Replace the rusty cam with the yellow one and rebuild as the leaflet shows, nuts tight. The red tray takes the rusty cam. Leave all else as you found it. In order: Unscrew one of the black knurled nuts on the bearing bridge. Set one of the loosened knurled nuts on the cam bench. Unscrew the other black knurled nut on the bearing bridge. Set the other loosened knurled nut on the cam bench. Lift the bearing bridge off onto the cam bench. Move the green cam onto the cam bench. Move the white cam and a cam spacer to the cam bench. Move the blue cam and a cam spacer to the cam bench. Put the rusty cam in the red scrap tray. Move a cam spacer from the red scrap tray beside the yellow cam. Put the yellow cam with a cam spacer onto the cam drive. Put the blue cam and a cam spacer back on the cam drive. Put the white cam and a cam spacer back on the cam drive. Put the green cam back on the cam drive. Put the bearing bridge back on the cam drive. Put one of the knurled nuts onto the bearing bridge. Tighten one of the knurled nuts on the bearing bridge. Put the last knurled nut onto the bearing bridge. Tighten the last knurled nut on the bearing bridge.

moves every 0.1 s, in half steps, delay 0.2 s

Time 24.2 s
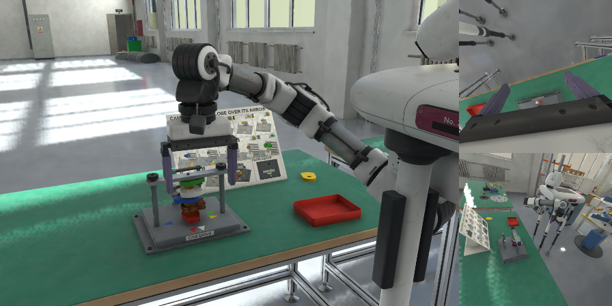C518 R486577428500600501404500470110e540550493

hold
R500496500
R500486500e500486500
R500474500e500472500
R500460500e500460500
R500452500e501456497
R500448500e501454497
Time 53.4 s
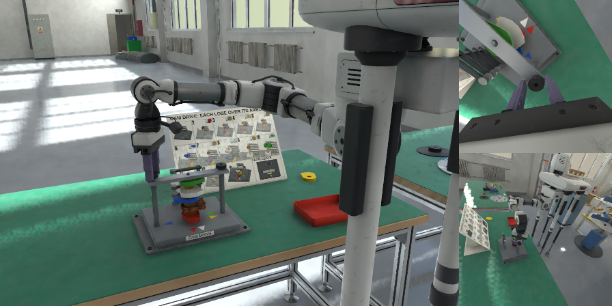C518 R446600503500600500477500403040e533550528

R497500499499626498500
R500500500500626500500
R500500500500628500500
R500500500500626500500e503498501
R500500500499626498500
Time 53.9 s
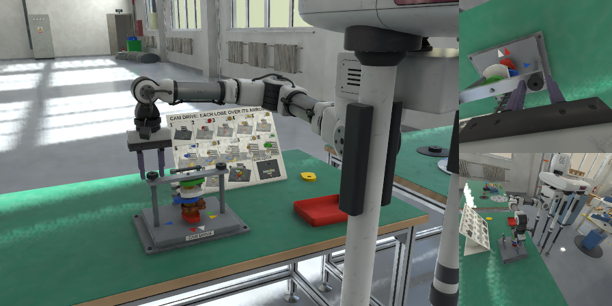C518 R446600503500600500406500465040e533549528

R500500500499626498500
R500500500500626500500
R500498500500626500500
R500500500499626498500
R500500500499628498500
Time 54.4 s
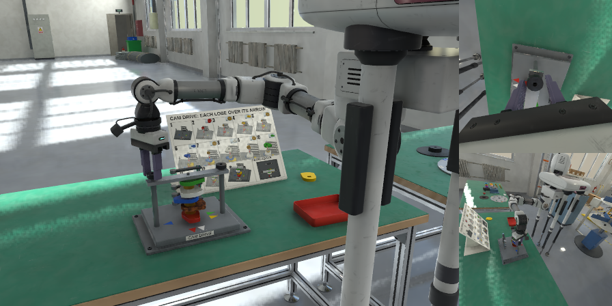C518 R446600503500600500436500577040e533547528

R500500500500628500500e502490499
R500500500500626500500
R500500500499626498500
R500500500499626498500
R500500500499626498500
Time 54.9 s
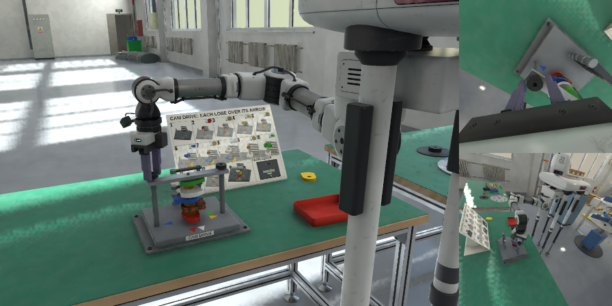C518 R446600503500600500542500591040e534544528

R500500500499626498500e501486497
R500500500499626498500
R500498500499626498500
R500498500499626498500
R500500500502620499475e500484496
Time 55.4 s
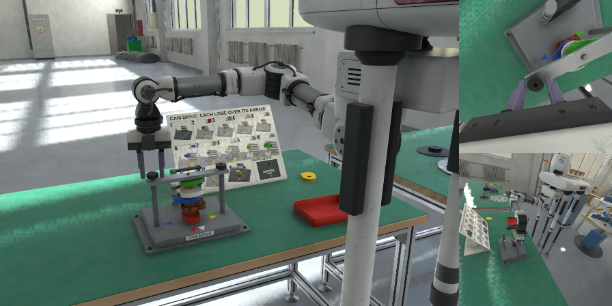C518 R446600503500600500600500502040e534539527

R500500500500582500500
R500500500500540500500
hold
hold
R498500501500500500500
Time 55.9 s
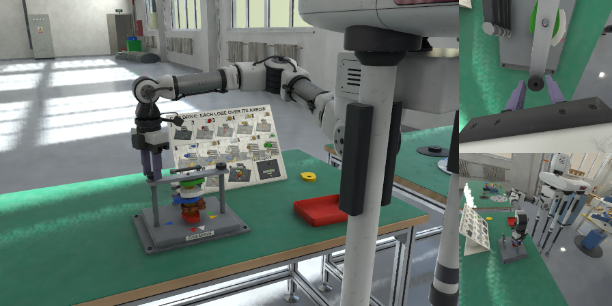C518 R446600503500600500569500428037e534536526

hold
hold
hold
R498500501500450500500
R498500501500400500500
R498500501501374502500
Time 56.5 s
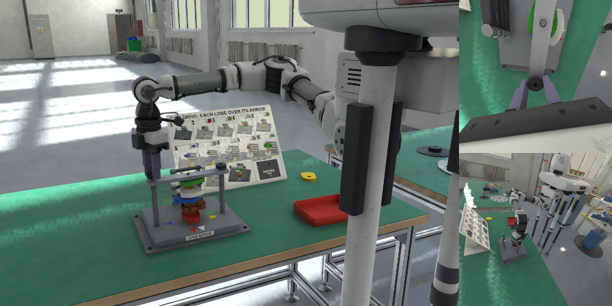C518 R446600503500600500570500428030e534536526

R500500500501372502500
R500500500501372502500
R500500500501374502500
R500500500499374503500
R500500500499374503500
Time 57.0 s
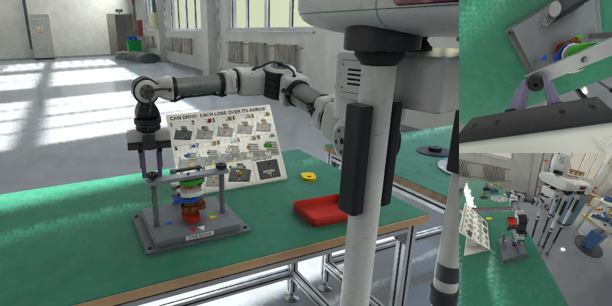C518 R446600503501600500596499529030e534540527

R500500500499374503500
R502500499499374503500
R503500501499374503500
R503500501499372503500
R503500501498374501500
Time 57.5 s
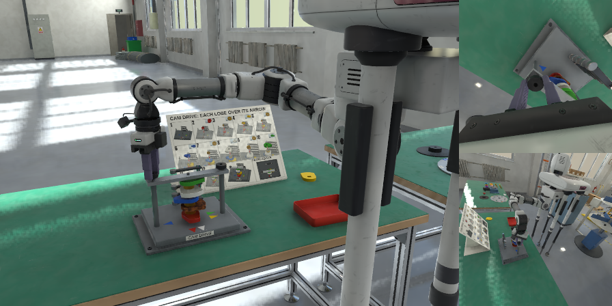C518 R446600503500600500516500599030e533544528

R503500501500374500500
R503500503500374500500
R502500504500374500500
R502500504500374500500
R502500504501374502500
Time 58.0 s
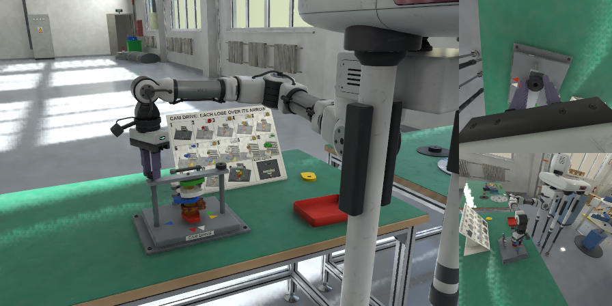C518 R446600503500600500425500566030e533547528

R502500504501374502500
R502500504501374502500
R502500504500374500500
R499498503500374500500
R499496503501374502500
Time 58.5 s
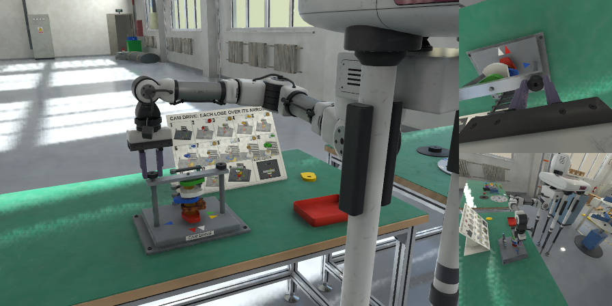C518 R446600503500600500413499450030e533549528

R499494503501382502500
R499496503501424502500
R499498503501468502500
hold
hold
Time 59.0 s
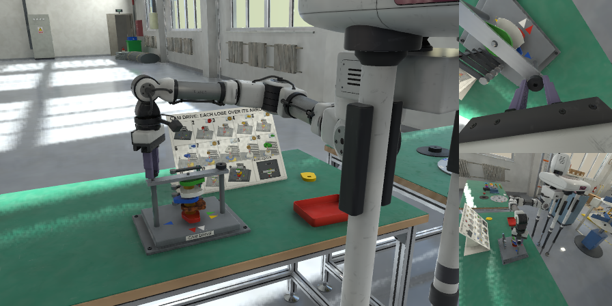C518 R446599503500600499484499401030e533551528

R497482497502512499500
R489466490502528499500
R473472475502560499500
R461494463502588499500
R454512457500606500500e449502475
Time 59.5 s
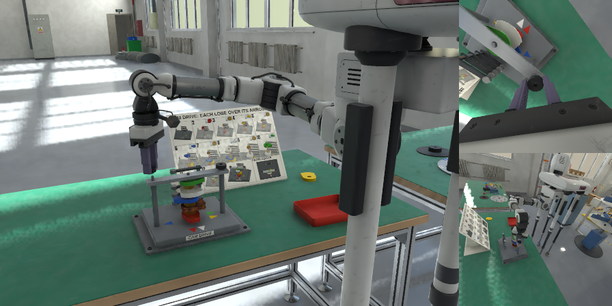C518 R445595502500600500473500404030e532548528

R454522455500610500500
R454528455500610500500
R452530456500610500500
R452534456500612500500
R454540457501612502500
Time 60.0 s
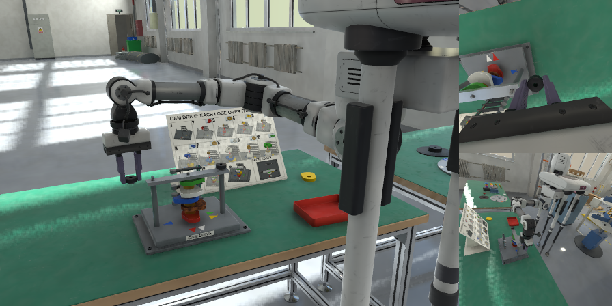C518 R433599491501600501406501465030e519548521

R454546457501612502500
R454552455500610500500
R452564456500610500500e456538460
R453578458501608502500
R459598461501598502500
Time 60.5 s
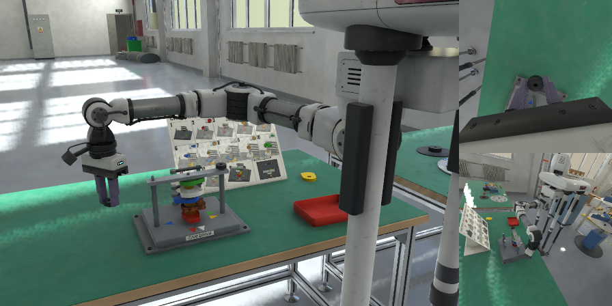C518 R421611479501600500419501559030e507551512

R466608469500580500500
R481596482500550500500
R490572493501524502500
R497538499
hold
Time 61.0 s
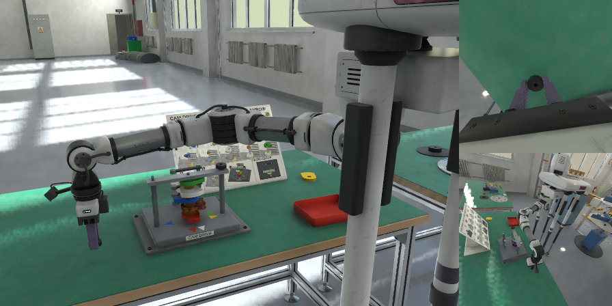C518 R413633471501600500472500596030e498564501

hold
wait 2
R500516500
R500532500497500499500
R500532500
R500520500500500500516
